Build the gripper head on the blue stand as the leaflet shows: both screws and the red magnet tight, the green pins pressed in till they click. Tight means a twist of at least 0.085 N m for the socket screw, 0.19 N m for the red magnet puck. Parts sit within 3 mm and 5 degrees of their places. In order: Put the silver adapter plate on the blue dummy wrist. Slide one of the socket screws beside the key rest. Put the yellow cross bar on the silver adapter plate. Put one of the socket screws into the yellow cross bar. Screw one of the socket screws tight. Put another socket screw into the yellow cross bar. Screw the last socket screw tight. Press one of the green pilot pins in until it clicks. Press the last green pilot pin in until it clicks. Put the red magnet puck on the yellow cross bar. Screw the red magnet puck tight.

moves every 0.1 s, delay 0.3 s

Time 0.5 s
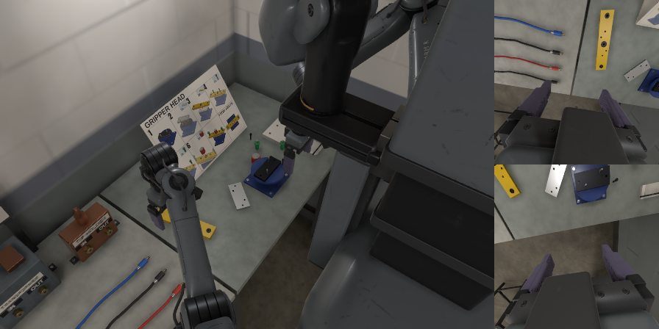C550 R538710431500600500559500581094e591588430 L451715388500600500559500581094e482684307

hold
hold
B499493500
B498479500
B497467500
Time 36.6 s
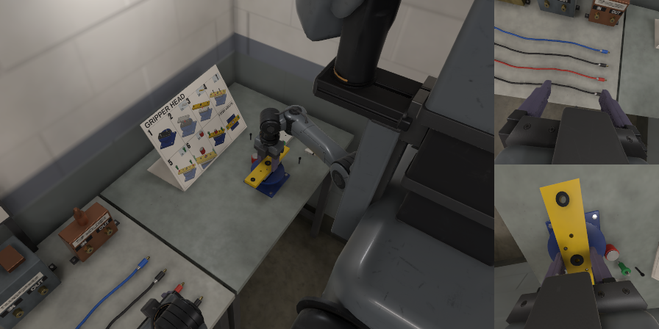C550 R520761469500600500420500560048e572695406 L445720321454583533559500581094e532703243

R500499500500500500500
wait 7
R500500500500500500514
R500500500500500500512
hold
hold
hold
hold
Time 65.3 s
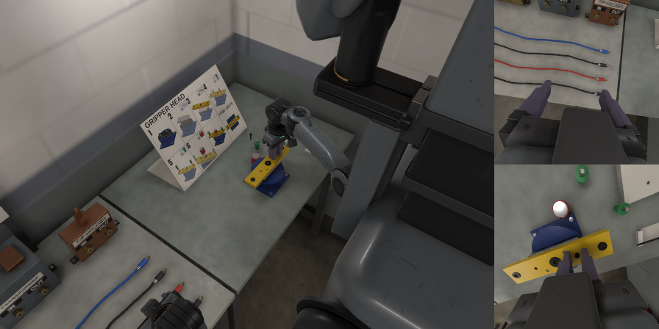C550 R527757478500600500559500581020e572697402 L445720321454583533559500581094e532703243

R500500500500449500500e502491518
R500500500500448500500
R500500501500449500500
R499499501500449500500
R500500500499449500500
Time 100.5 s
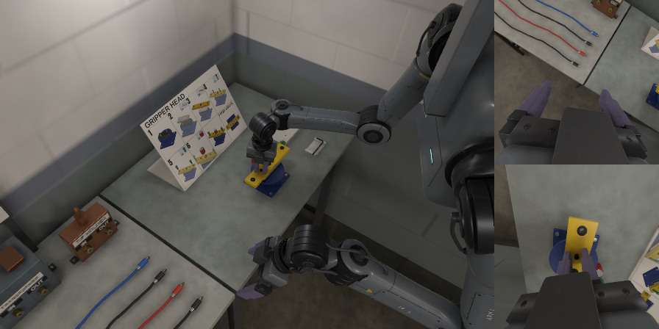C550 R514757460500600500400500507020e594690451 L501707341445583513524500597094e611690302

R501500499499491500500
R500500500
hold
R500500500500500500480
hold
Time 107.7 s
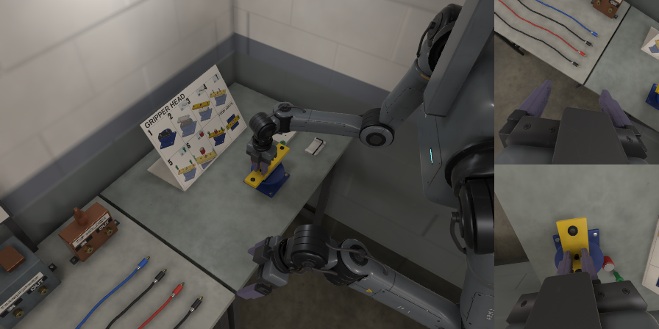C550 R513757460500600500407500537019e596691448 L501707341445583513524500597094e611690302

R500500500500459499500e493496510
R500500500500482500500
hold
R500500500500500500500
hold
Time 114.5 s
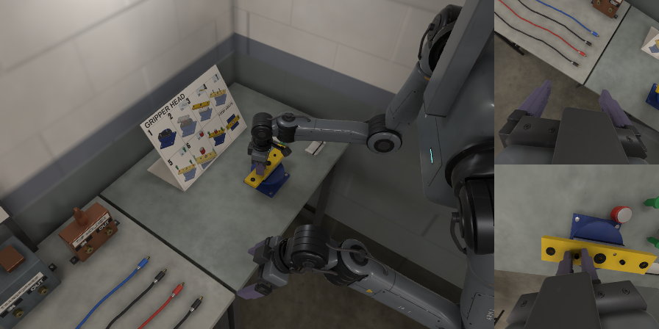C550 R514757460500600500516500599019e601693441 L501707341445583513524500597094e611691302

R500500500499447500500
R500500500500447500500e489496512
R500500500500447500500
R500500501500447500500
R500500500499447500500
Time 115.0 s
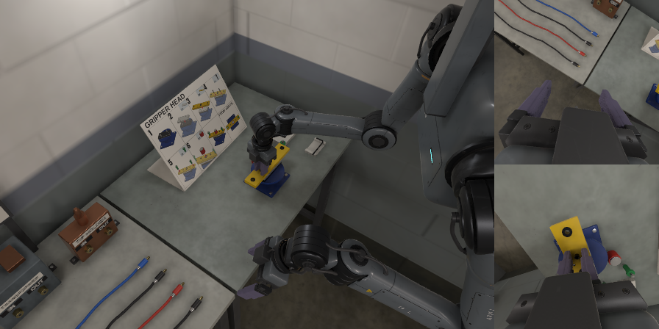C550 R513757460500600500423500564019e598692445 L501707341445583513524500597094e611691302

R500500500500448499500
R500500500500460499500e493496510
R500500500499481500500
hold
hold
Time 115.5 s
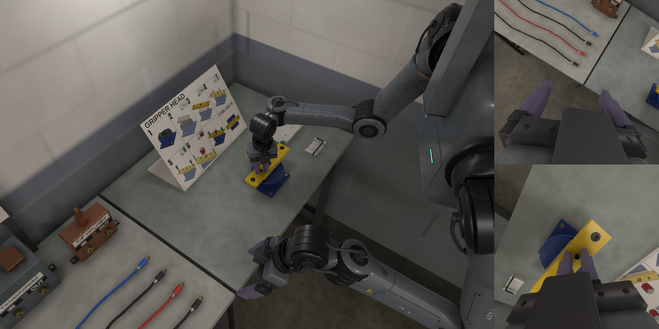C550 R514757460500600500406500467019e592689454 L501707341445583513524500597094e611691302

hold
hold
R500500500500500500480
hold
hold
hold
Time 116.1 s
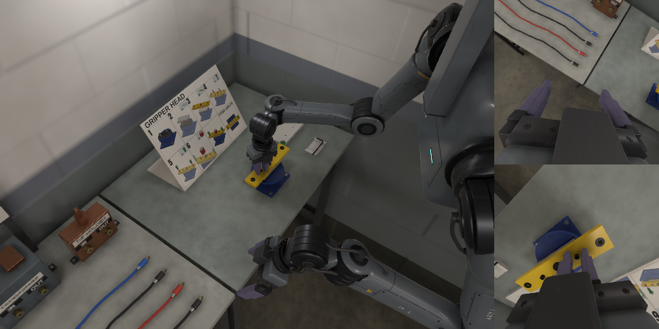C550 R514757460500600500412500452019e592688455 L501707341445583513524500597094e611691302

hold
hold
R500500500500504500500
R500500500500523500500
R500500500500543500500
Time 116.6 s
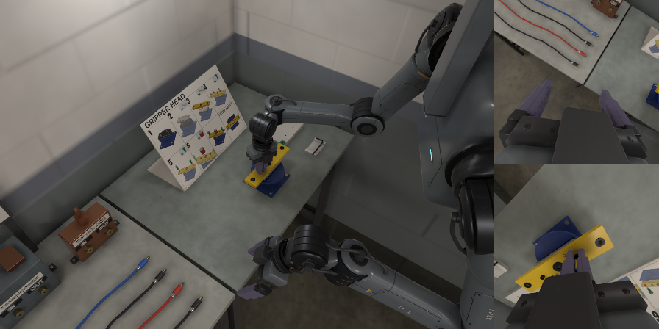C550 R514757460500600500413500452009e592688455 L501707341445583513524500597094e611691302

R500500500500552500500
R500500500500554500500
R500500500500554500500
R500500500500554500500
R500500500500554500500
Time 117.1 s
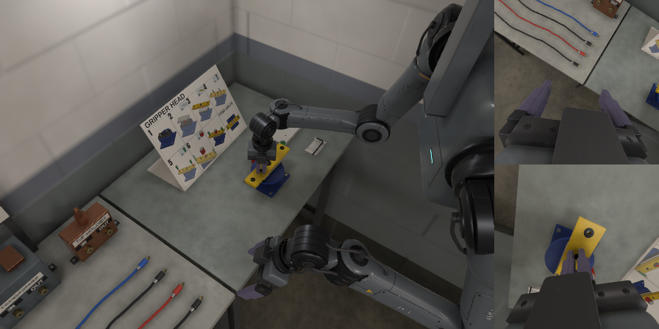C550 R513757460500600500401500515009e595691449 L501707341445583513524500597094e611691302

R500500500500554500500
R500499500500554500500
R500499500500553500500
R500499500500553500500
R500499500500553500500
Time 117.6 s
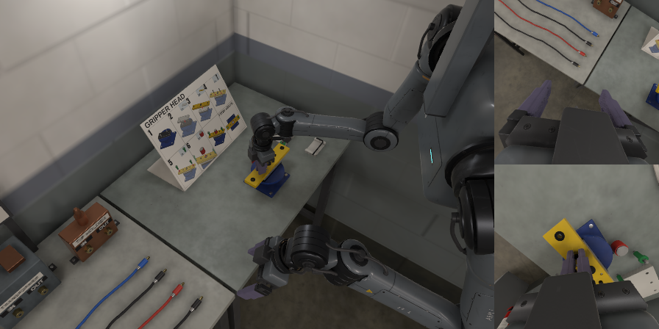C550 R513757460500600500473500596009e600693443 L501707341445583513524500597094e611691302

R500499499500553500500
R500499499500554500500
R500499499500554500500
R500499499500553500500
R500499499500553500500
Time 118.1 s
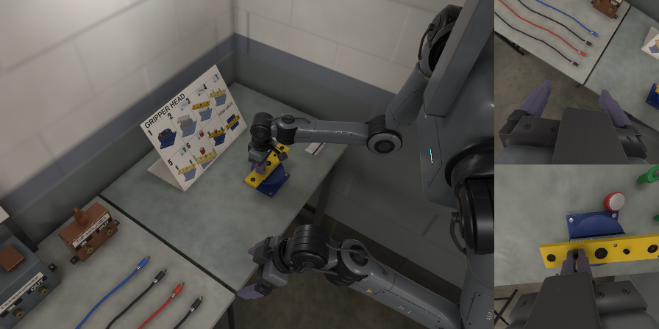C550 R513757460500600500569500572009e601693440 L501707341445583513524500597094e611691302

R500499499500553500500
R500499499500553500500
R500499499500553500500
R500499499500553500500
R500499499500554500500
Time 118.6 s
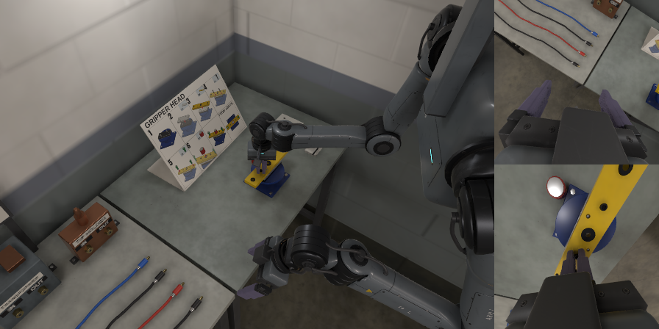C550 R513757460500600500599500488009e599693438 L501707341445583513524500597094e611691302

R500499499500554500500
R499499499500553500500
R499499499500553500500
R500499499500549500500e488495490
R500499499500530500500
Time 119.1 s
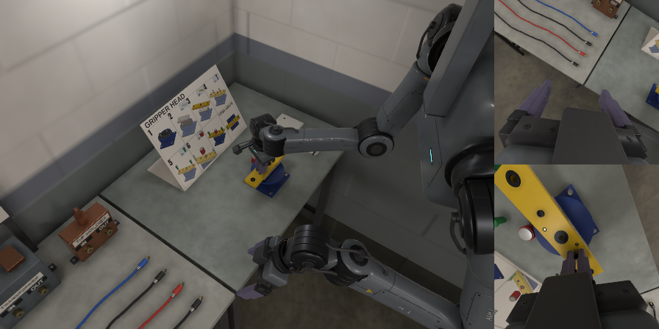C550 R514757460500600500530500405009e590690434 L501707341445583513524500597094e611691302

R500499499500510500500
hold
hold
R500499499500500500514
R500499499500499500511
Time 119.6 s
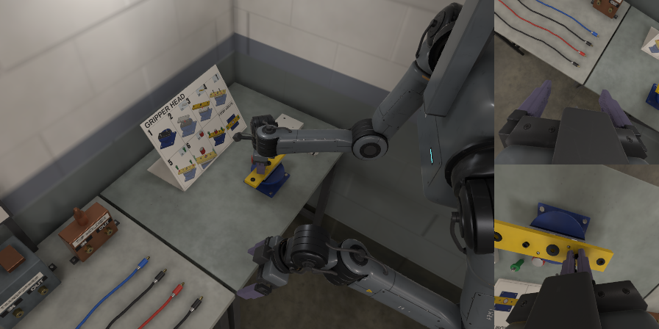C550 R514757460500600500483500401008e587689431 L501707341445583513524500597094e611690302

R500499499500499500500
hold
hold
hold
R499500501500487500500
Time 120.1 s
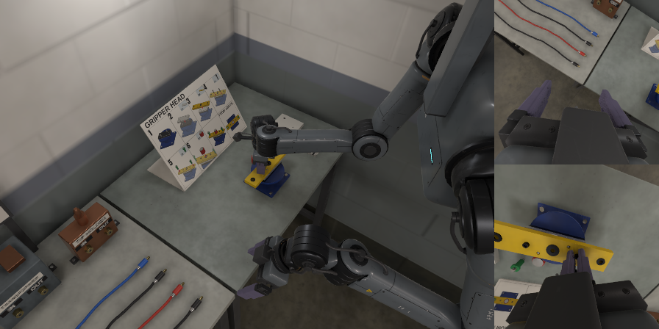C550 R514757460500600500482500402017e587689431 L501707341445583513524500597094e611690302

R499500501500465500500
R500500501500451500500
R501500500500447500500
R500500499499446500500
R500500500499447500500
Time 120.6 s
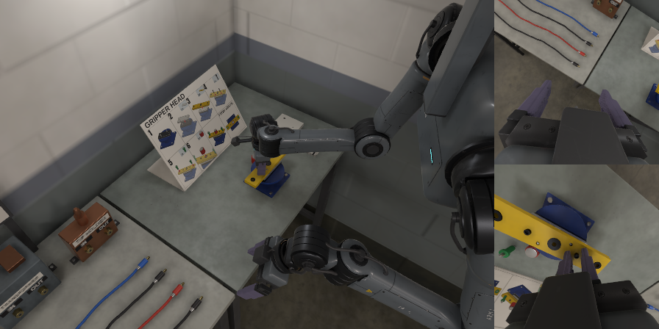C550 R513757460500600500528500404019e591690435 L501707341445583513524500597094e611690302

R500500500500447501500
R500500500500447501500
R500500500499447500500
R499500501499447500500
R500500500500447500500
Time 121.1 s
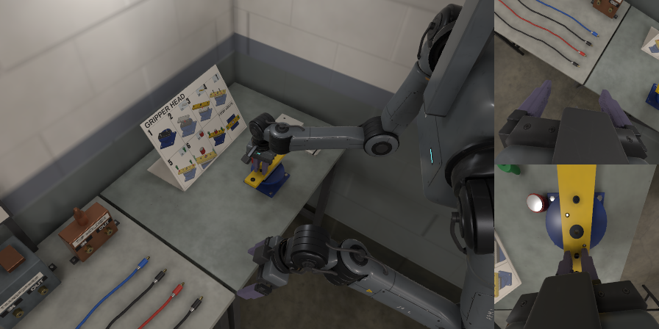C550 R514757460500600501594500466019e597692438 L501707341445583513524500597094e611690302

R501500500500447500500
R500500500499447500500
R499500500499447500500
R500500500500447500500
R500500500500447500500
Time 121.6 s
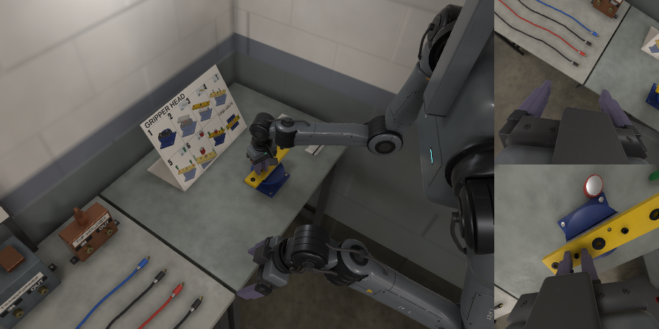C550 R514757460500600500571500571019e601693440 L501707341445583513524500597094e611690302

R500500500499447500500
R500500500499447500500
R500500500500447500500
R500500500500447500500
R500500500500447500500e490497510
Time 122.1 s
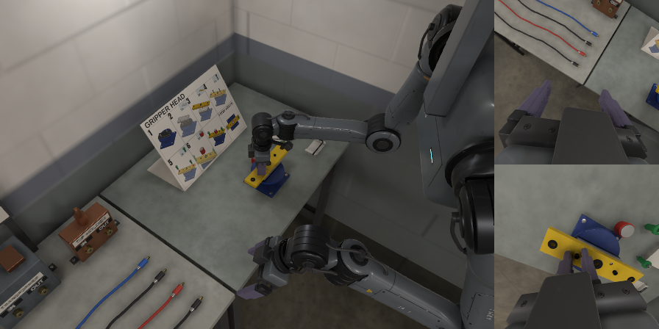C550 R513757460500600500485500599019e601693442 L501707341445583513524500597094e611690302

R499500500499447500500
R499499501499447500500
R500499500500447500500
R501500499500447500500
R500500500500447500500
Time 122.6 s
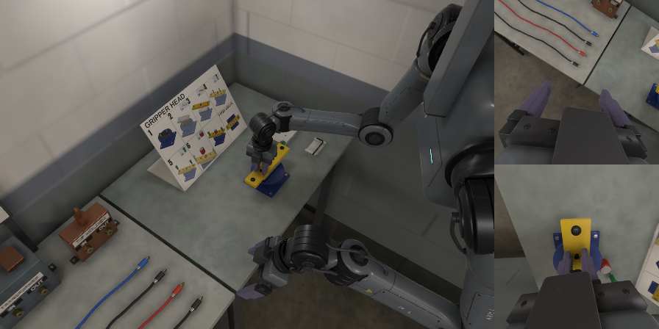C550 R513757460500600500407500538019e597691447 L501707341445583513524500597094e611691302

R500500500499459499500e493496510
R500500501499482499500
hold
R500500500500500500500
hold
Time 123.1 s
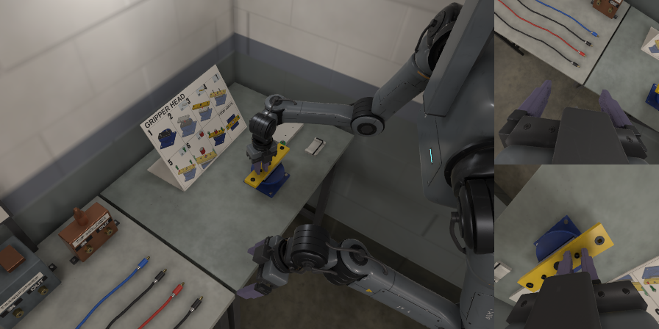C550 R514757460500600500412500452019e592688455 L501707341445583513524500597094e611690302

R500500500500500500480
hold
hold
hold
hold
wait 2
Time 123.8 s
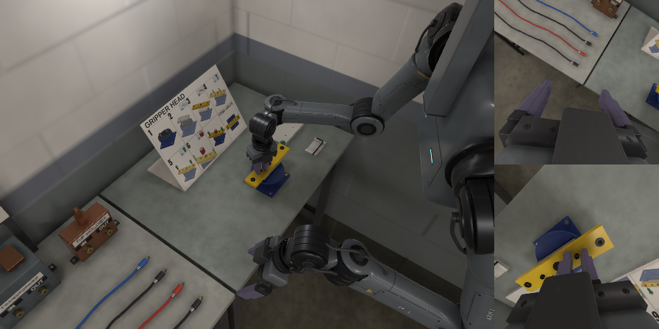C550 R514757460500600500413500451019e592688455 L501707341445583513524500597094e611691302

hold
R500500500500513500500
R500500500500535500500
R500500500500549500500
R500500500500553500500
R500500500500554500500
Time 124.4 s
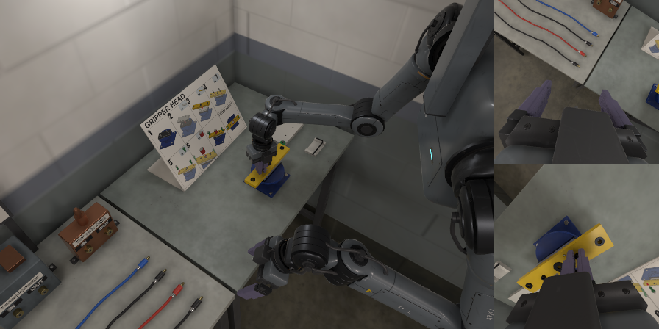C550 R514757460500600500409500459008e592689454 L501707341445583513524500597094e611691302

R500500500500554500500
R500500500500553500500
R500500500500554500500
R500500500500554500500
R500500500500553500500
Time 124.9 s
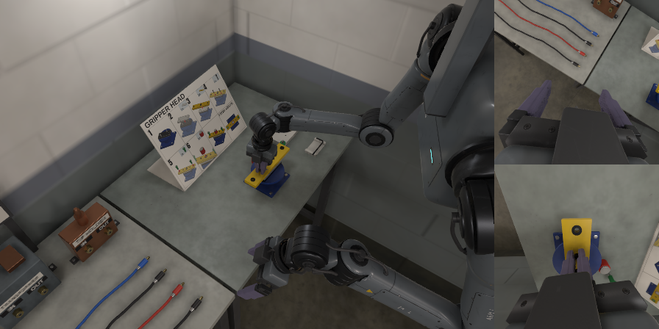C550 R513757460500600500422500562008e599692444 L501707341445583513524500597094e611691302

R500500500500553500500
R500500500500553500500
R500500500500553500500
R500500499500553500500
R500500499500553500500
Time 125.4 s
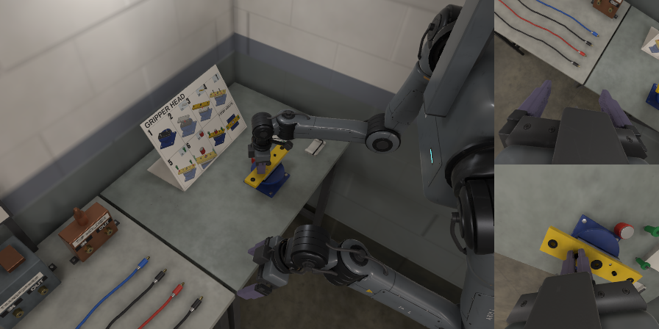C550 R513757460500600500504500600008e601693441 L501707341445583513524500597094e611691302

R500500499500553500500
R500500499500553500500
R500500499500553500500
R500500499500553500500
R500500499500553500500
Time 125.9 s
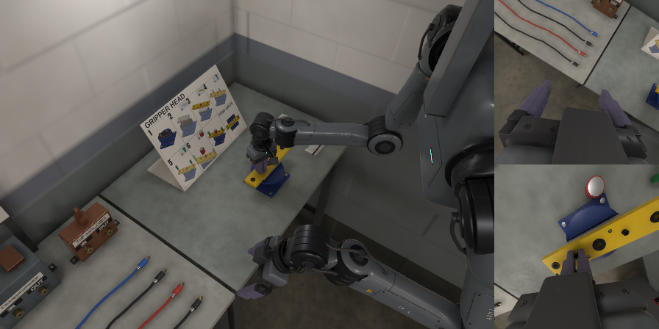C550 R513757460500600500588500548008e601693439 L501707341445583513524500597094e611691302

R500500499500554500500
R500500499500553500500
R500500500500553500500
R500500500500553500500
R500500500500553500500
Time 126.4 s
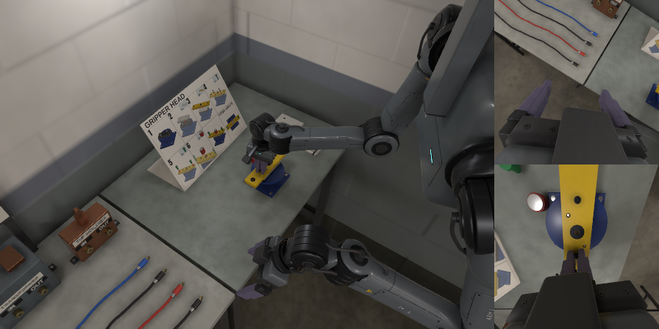C550 R513757460500600500586500449009e596692437 L501707341445583513524500597094e611691302

R500500499500554500500e484494490
R500500499500541499500e491497496
R500500499500519499500
hold
hold
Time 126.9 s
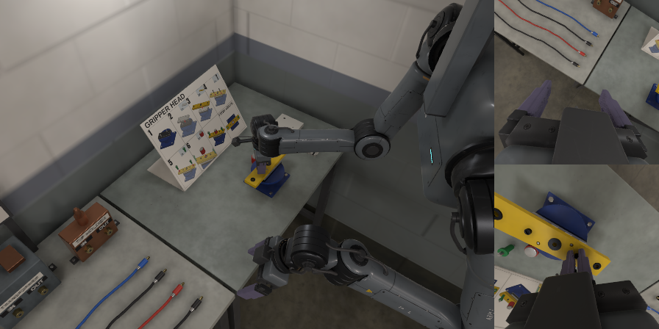C550 R513757460499600500500500400009e588689432 L501707341445583513524500597094e611691301

R500500499500499500514
R500500499500499500512
hold
hold
R500498502
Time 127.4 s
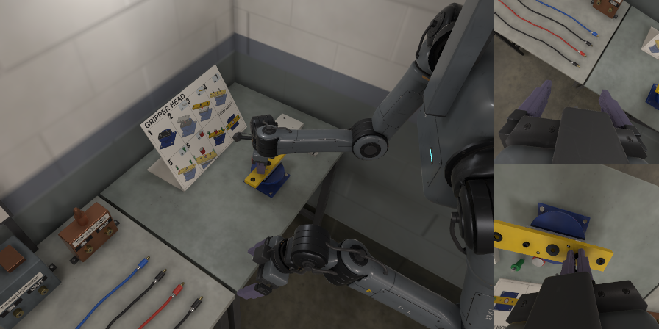C550 R514757460500600500483500402014e587689432 L501707341445583513524500597094e611691302

R501492505e506503513
R504486510500498500500e512505523
R512489523500491500500e517505524
R517495535499483500500e519506519
R520499541499476500500e519505513
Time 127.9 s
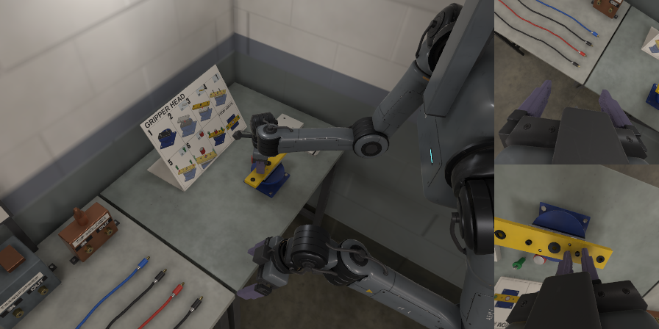C550 R514755461500600500484500401020e588689434 L501707341445583513524500597094e611691302

R520501542500471500500e517504509
R521502542500468500500
R521501542500466500500
R521501542500466501500
R520502542500468501500
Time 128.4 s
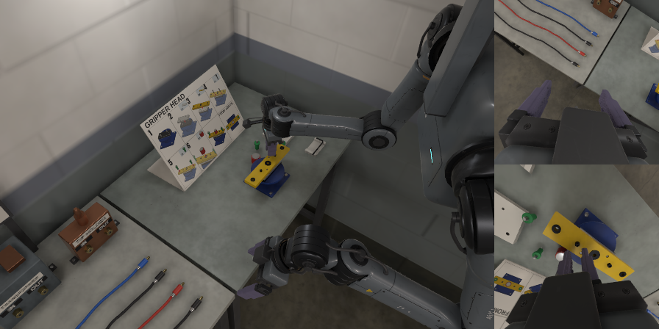C550 R524753481500600500525500403020e598692444 L501707341445583513524500597094e611690302

R519507539500473500500
R516512534500478500500
R510517521500486500500
R504518507501494500500
R500512500501498500500
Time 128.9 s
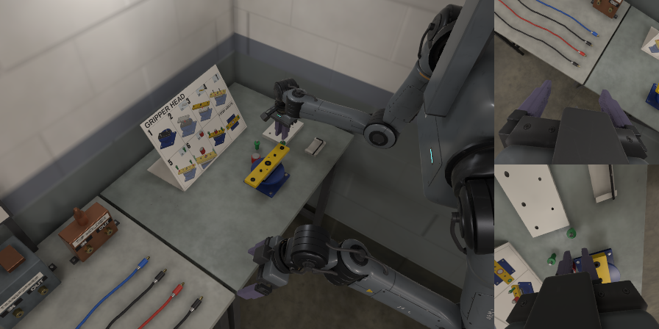C550 R535755504500600499575499434020e602693447 L501707341445583513524500597094e611690302

hold
hold
hold
R500508501
R500516502
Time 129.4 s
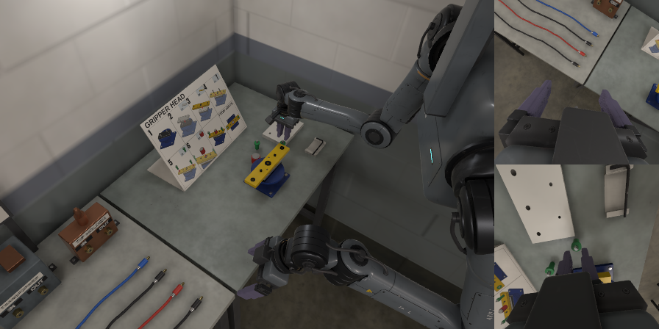C550 R537761507500600500581500442020e600692447 L501707341445583513524500597094e611690302

R500518501
R501517500
R500510500
hold
hold
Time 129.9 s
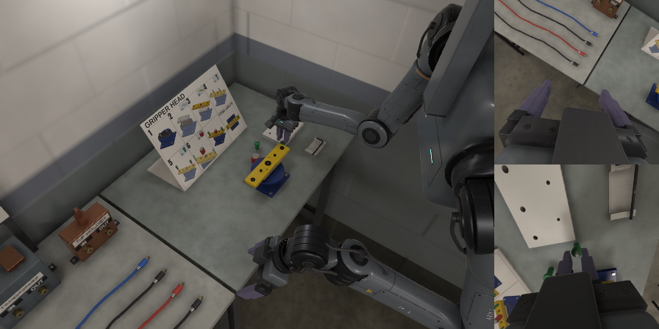C550 R537769508500600500581500441020e597692446 L501707341445583513524500597094e611690302

hold
R501500500500500500479
hold
R500500500
hold
hold
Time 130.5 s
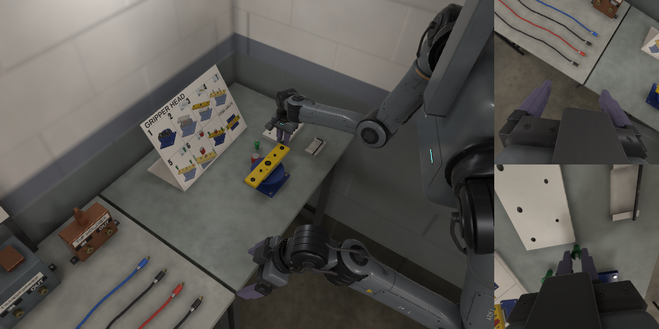C550 R537769508500600500581500441018e597691446 L501707341445583513524500597094e611690302

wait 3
R500488500500498500500
R500476500500494500500
R500469501500479500500
R500466500500464500500
R500468498499457500500
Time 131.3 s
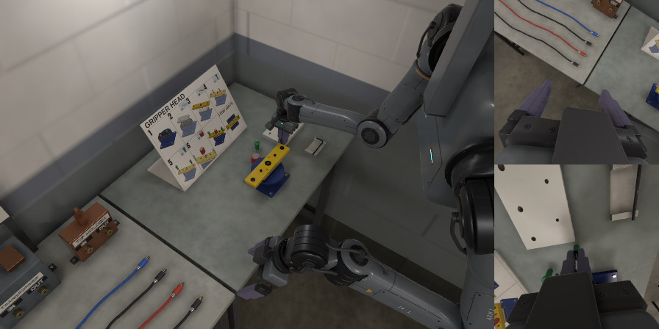C550 R537766508500600500583500444008e599692446 L501707341445583513524500597094e611690302

R500473496499456500500
R499476493499456500500
R499478489500455500500
R497482484500456500500
R497487479500456500500
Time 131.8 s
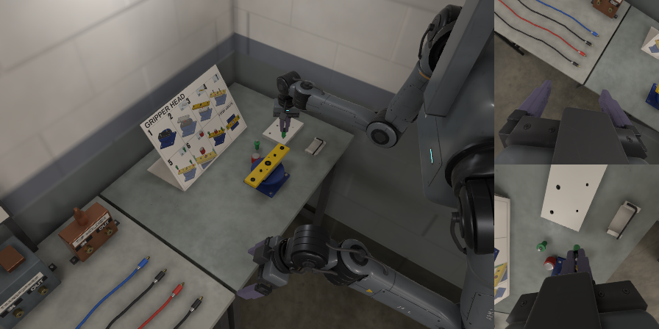C550 R537749506500600500599500512008e606693447 L501707341445583513524500597094e611691302

R496492474500456500500
R496498471499459500500
R496504474499471500500
R497508480500484500500
R499506490500493500500
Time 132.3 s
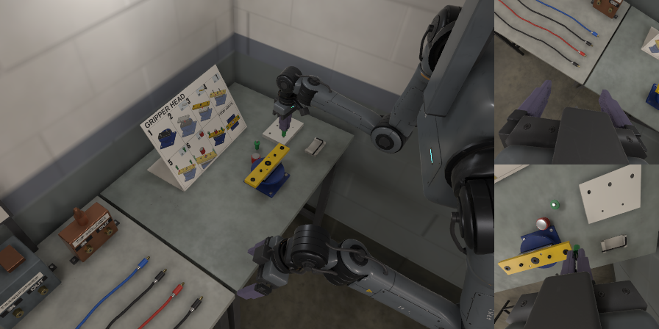C550 R535741495500600500556500583008e608694441 L501707341445583513524500597094e611690302

hold
R499500500
hold
hold
hold
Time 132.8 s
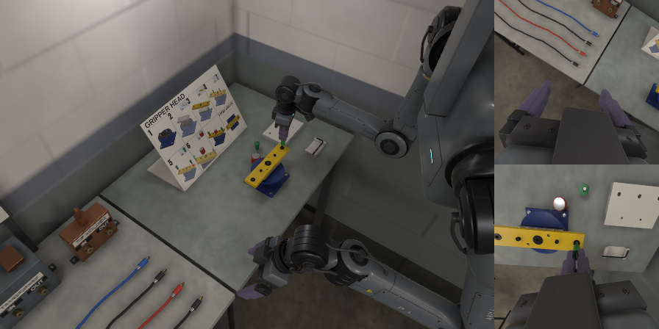C550 R534743488500600500535500594008e609694439 L501707341445583513524500597094e611690302

hold
R500502501
R500504501
R500505501
R500505500
R500504500
R500503500
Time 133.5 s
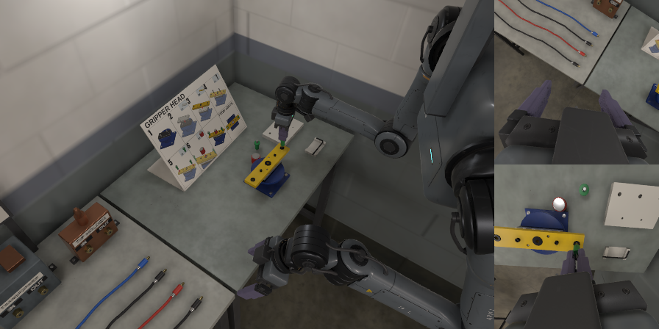C550 R534745488500600500536500593008e609694439 L501707341445583513524500597094e611690302

hold
hold
R500502500
R500503500
R501505499
R502506499
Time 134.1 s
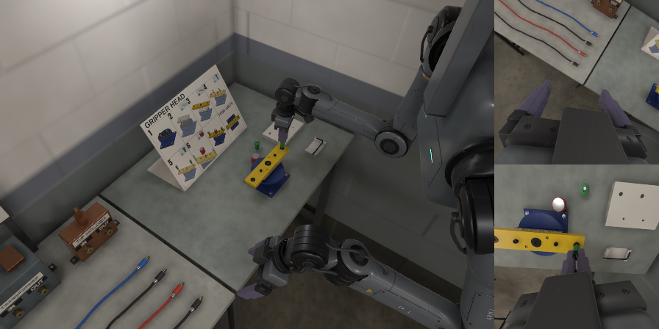C550 R534746488500600500536500593008e610694439 L501707341445583513524500597094e611690302

R502507499
R503508498
R504510498
R504511497
R505512497
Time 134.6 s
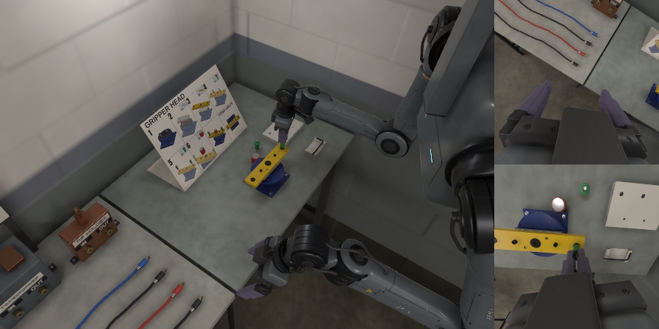C550 R534747488499600500536500593008e610694439 L501707341445583513524500597094e611690302

R505511497
R506513496
hold
R506513496
hold
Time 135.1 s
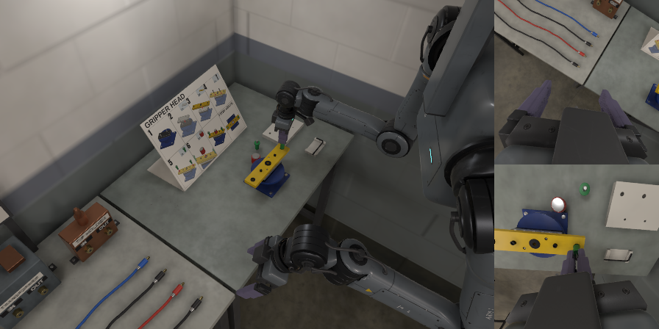C550 R534748488498600501536500593008e611694439 L500707341445582513524500597094e611690302

hold
R504509497
R503505498
R501502499
R500499500
R500498500
hold
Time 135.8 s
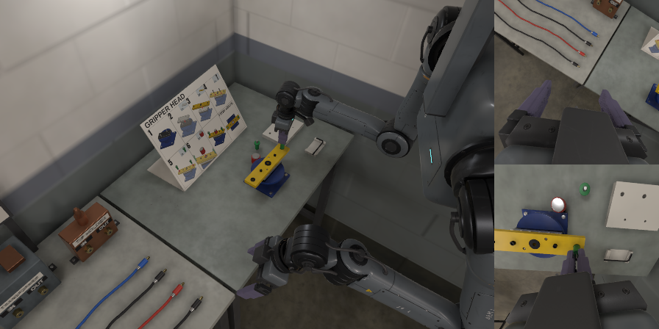C550 R534748488499600500536500593008e611694439 L501707341445583513524500597094e611691302

hold
R500500500500500500500
hold
hold
hold
R500500500500500500514
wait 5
